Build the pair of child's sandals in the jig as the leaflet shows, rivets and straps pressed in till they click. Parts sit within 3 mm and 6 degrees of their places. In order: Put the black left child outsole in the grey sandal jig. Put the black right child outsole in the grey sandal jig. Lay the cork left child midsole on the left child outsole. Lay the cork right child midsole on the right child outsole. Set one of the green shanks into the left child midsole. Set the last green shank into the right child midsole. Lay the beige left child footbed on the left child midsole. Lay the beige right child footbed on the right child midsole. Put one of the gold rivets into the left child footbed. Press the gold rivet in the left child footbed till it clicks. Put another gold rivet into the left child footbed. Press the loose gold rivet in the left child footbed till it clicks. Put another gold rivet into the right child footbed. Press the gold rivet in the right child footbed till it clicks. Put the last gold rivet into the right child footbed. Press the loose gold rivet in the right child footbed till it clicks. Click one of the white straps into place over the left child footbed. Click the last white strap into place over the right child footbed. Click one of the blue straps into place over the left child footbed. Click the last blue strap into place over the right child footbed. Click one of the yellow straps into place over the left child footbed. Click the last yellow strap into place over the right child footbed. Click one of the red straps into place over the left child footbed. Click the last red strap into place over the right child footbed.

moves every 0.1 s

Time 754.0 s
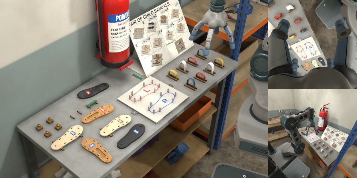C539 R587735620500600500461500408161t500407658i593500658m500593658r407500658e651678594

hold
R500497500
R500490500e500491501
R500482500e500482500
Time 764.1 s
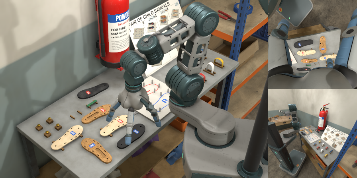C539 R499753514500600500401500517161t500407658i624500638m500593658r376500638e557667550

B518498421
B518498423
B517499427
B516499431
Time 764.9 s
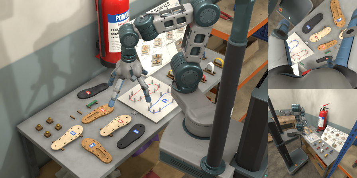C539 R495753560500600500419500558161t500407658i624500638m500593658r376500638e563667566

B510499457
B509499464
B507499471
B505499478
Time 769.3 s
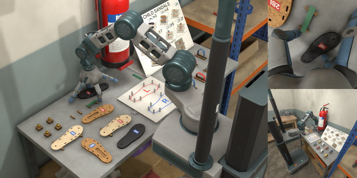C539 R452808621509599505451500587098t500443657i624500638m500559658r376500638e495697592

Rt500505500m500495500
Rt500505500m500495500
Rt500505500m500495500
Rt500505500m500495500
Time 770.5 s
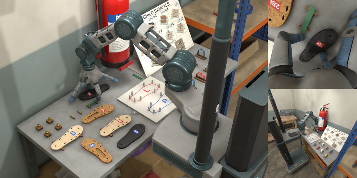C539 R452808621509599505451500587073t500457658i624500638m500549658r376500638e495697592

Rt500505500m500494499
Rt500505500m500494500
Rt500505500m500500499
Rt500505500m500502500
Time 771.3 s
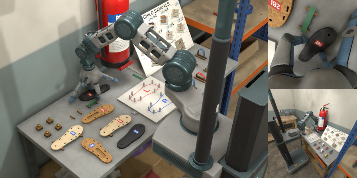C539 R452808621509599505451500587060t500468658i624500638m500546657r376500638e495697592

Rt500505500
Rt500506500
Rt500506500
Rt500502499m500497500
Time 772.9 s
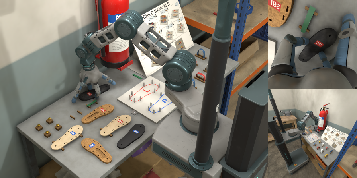C539 R452808621509599505451500587052t500474657i609500650m500544657r391500650e495697592

R500489500i497500502r501500501
R503484498500496499500i494500504r504500502
R504482495500491499500
R507487489500481500500i498500501r501500500
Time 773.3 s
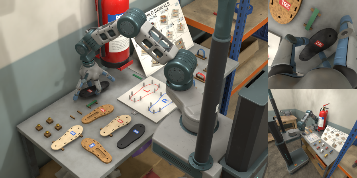C539 R453801620509599506443500582052t500474657i604500653m500544657r395500652e498693591

R512494484501472500500r503500501
R514498482501468499500
R514499482501467499500i499500500r503500502
R515499485500467499500
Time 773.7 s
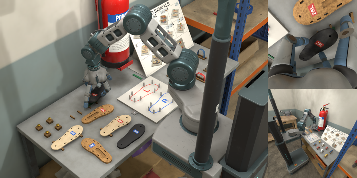C539 R458800613506599510414499552052t500474657i604500652m500544657r397500653e504687586

R518498488500467499500i498500501r501500501
R521499492500467500500
R522499495501467500500
R524498498501468500500
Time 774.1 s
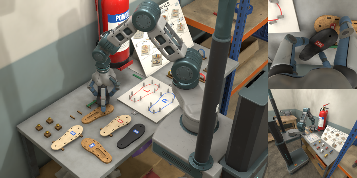C539 R466800609500599513400500504052t500474657i603500653m500544657r398500654e512682584

R525498500500468500500
R527497503500467500500
R528495505500467500500
R529494507500467500500
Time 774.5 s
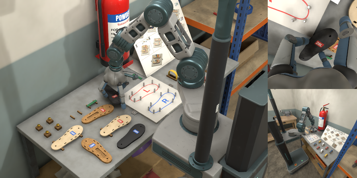C539 R479798610493599512413499451052t500474657i603500653m500544657r398500654e524678585

R530493509501467500500
R531493510501467501500
R531494510500467501500
R531494510500467500500
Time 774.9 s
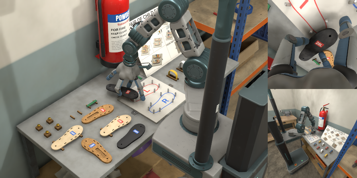C539 R492796614487599507446499416052t500474657i603500653m500544657r398500654e538674588

R530494511500467500500
R529494511500466501500
R527495511500466501500
R524495512500467500500
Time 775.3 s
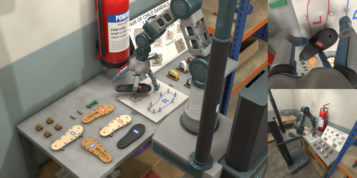C539 R503794618484599501488499401052t500474657i603500653m500544657r398500654e550673590

R520496513500467500500e519504509
R515498514500467501500
R511500516499467501500
R507502517499468501500
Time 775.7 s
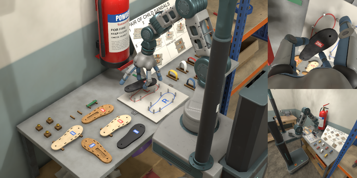C539 R510793625485599492542499409052t500474657i603500653m500544657r398500654e555676595

R505504516500471501500
R504509510500481500500
R501513504501492500500
R499510501
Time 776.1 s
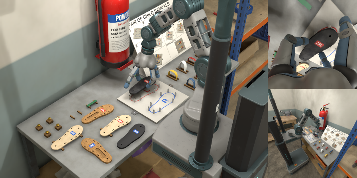C539 R512797628487599489562499422052t500474657i603500653m500544657r398500654e554679601

R500503500500500500500
hold
hold
R504502497500502500500
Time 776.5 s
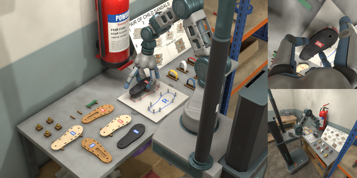C539 R512797628487598488562499422052t500474657i603500653m500544657r398500654e554680601

R507504494
R506506495500502500500
R502508497500501499500
R500510498501500497500
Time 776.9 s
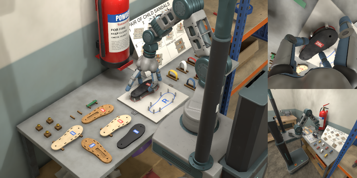C539 R514800627487599489560499420052t500474657i603500653m500544657r398500654e554680601

R500510499503500496500
R499510499504500495500
R499510499505500494500t500503500m500494499
R499507500504500495500t500501500m500498500
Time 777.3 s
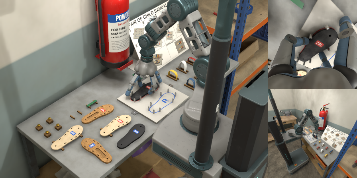C539 R514804626495600494560498420052t500474657i603500653m500544657r398500654e548681601

Rt500499500m500501500
Rt500497500m500503500
Rt500495500m500505500
Rt500478500i510500494m500513500r492500495
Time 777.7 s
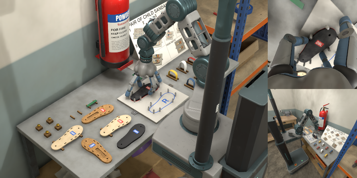C539 R514805626496600496560499420058t500471657i603500653m500547657r397500654e547682600

Ri514500491m500509500r482500488
Ri516500489m500503500r485500490
Ri513500490m500496500r487500490
Ri509500493m500495500r493500494
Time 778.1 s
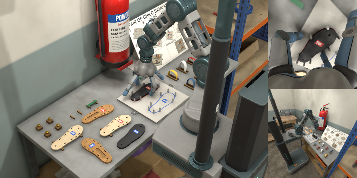C539 R514805626496600496560499420083t500450657i620500642m500553658r380500642e547682600

Rr495500495
Ri503500497r497500497
hold
hold
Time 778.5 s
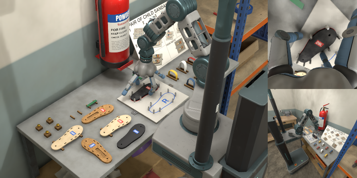C539 R514805626496600496560499420081t500450657i624500638m500551658r377500638e547682600

R500491499t500505500m500495500
R500482498500501500500
R499482492500508500500m500495500
R497487485500516500500t500504499m500493499
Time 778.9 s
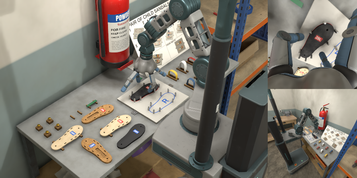C539 R513799624496600496553499415072t500455657i624500638m500546658r377500638e550678597

R495491477500524499500t500513497i497500503m500481495r503500503
R494493472500530499500t500500501i500500499m500499500r499500500
R494494469500533499500t500496501m500504501
R494494469499533499500
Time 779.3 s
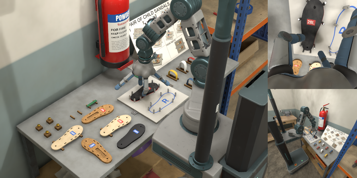C539 R511796614496600498517499402063t500458657i623500639m500540657r376500639e550674590

R494494469499533499500
R494495469500534499500
R494496469500534499500e502496484
R494497469499533499500e504499486
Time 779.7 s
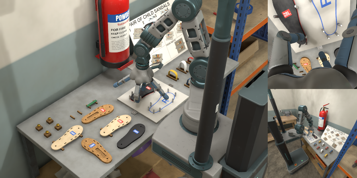C539 R508794599497600501462499408070t500455657i624500638m500544657r376500638e550671582

R494497469499533500500e501499487
R494497469499533499500e501500488
R493498469499533499500
R495499470499534500500
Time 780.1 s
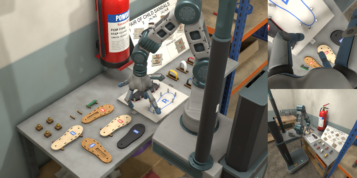C539 R506793586498600502423499437070t500455657i624500638m500544657r376500638e550670577

R494500470499534500500e498502489
R493501469499533499500
R495501469499533499500
R493502469499533500500
